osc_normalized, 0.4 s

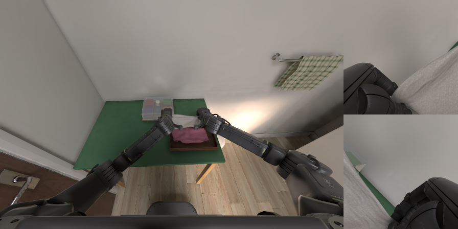R 596 -172 169, 39 2 -92, 91 12 39, 0, tips 15 33 102, 18 44 104, 6 39 106, -10 38 102, -24 40 92. L 591 14 170, 39 1 -92, -92 6 -39, 0, tips 12 -35 106, 19 -44 106, 1 -42 107, -11 -38 102, -24 -40 92. Base. Head 0 49. Camera 132 -2 719, 66 0 -75, 0 -100 0

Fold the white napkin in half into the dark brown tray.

[-0.007, -0.214, -0.331, 0.000, 0.030, -0.004, 1.00, 0.000, 0.000, 0.000, 0.000, 0.000, 0.000, 0.000, 0.000, 0.000, 0.000, 0.000, 0.000, 0.000, 0.000, 0.000, -0.002, -0.218, -0.322, -0.005, 0.035, -0.009, 1.00, 0.000, 0.000, 0.000, 0.000, 0.000, 0.000, 0.000, 0.000, 0.000, 0.000, 0.000, 0.000, 0.000, 0.000, 0.000, 0.000, 0.000, 0.000, 0.000, 0.000]
